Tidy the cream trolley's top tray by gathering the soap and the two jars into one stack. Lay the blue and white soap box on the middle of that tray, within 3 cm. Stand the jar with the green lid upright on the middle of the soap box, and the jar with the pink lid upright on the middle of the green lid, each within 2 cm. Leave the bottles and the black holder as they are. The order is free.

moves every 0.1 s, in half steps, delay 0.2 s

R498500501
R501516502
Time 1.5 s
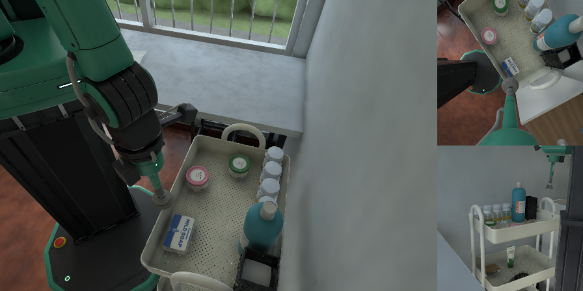C549 R478615314505600504574499433040e444475327

R506544505498500501500
R508570506497500503500
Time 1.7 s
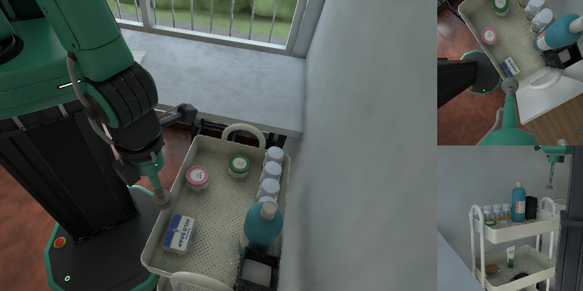C549 R477615314505600504574499433040e444475327

R511586509497500503500
R514594510497500503500
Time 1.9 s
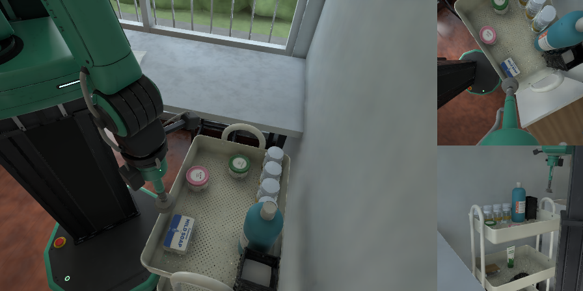C549 R478622315504600504574499433040e447478326

R511596509497500503500
R509584510497500503500
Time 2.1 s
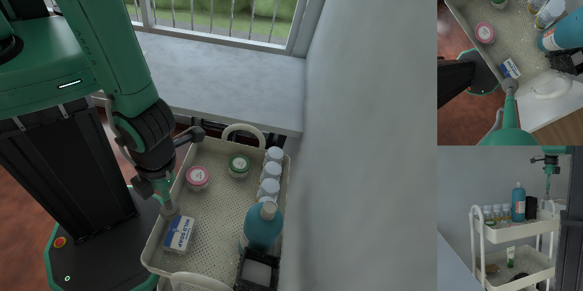C549 R480632316502600503574500433040e454486325

R507566508496500501500
R504542505
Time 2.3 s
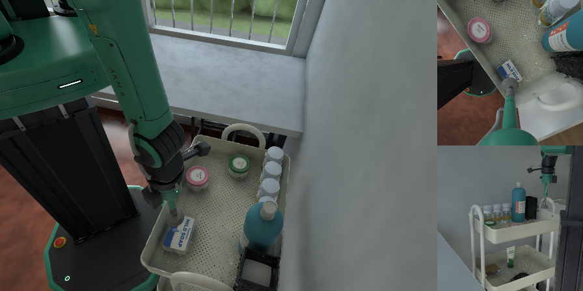C549 R481643317500600502574501433040e461495324

R501516502
hold
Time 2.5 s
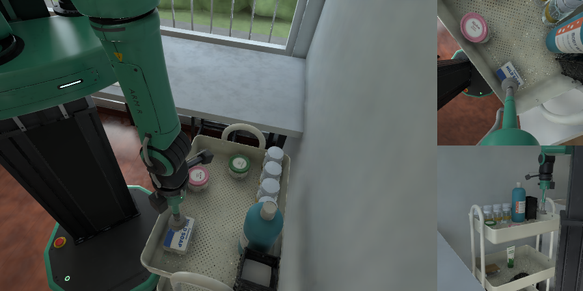C549 R482648318499600501574501433040e465502324

hold
hold
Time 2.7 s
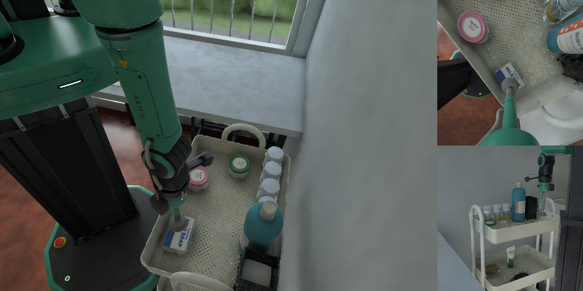C549 R482651318500600500574500433040e466504324

hold
hold
hold
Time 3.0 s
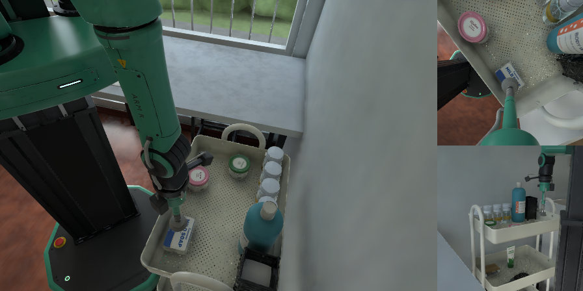C549 R482650318500600500574500433040e466504324

R497498499
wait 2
R498502501
R498520501
R497540499
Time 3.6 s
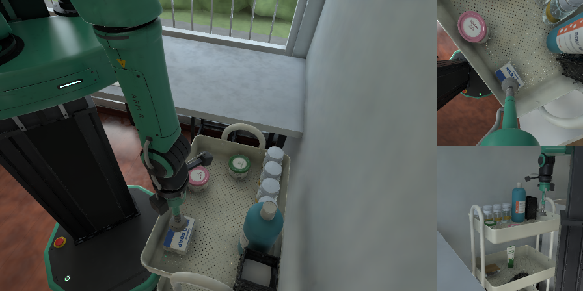C549 R482650318500600500574500433040e466504324

R497552499
R497552499
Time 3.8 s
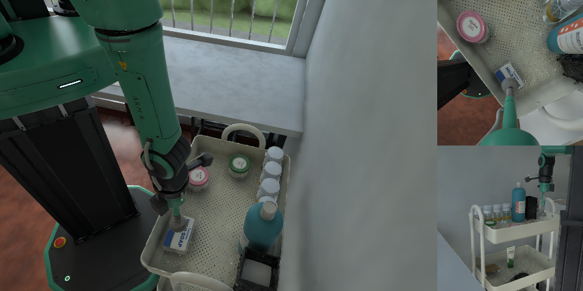C549 R482652318500600500574500433040e466506324

R498538501
R498522501
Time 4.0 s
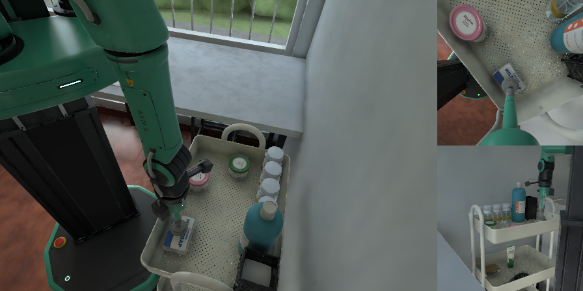C549 R482658318500600500574500433040e468511323

R498510501
hold
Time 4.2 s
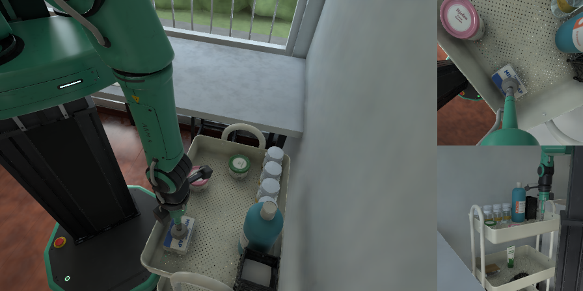C549 R482663318500600500574500433040e469516323

hold
R498500501500500500460
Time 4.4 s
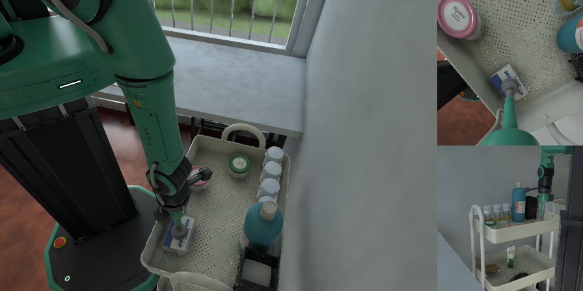C549 R482664318500600500574500433040e469517323

hold
hold
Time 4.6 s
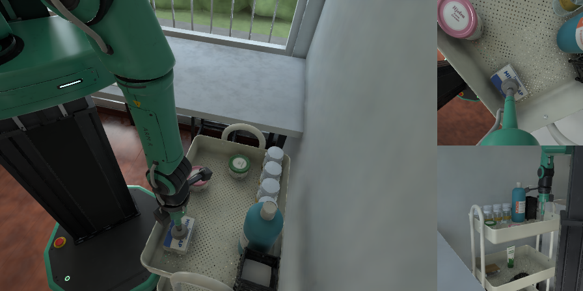C549 R482664318500600500574500433040e469517323

hold
hold
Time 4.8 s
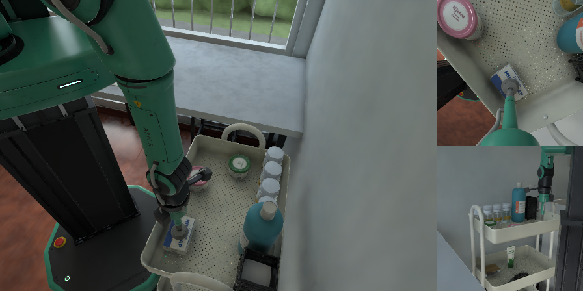C549 R482664318500600500574500433040e469517323

hold
R501498497
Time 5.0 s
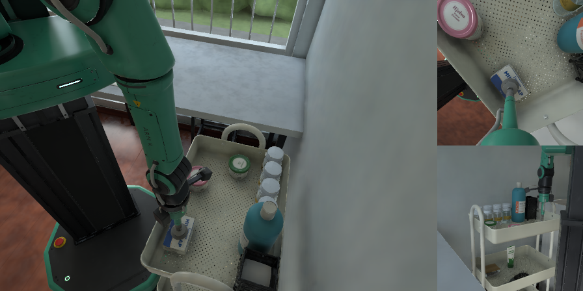C549 R482664318500600500574500433000e469517323

R501486496
R499470496
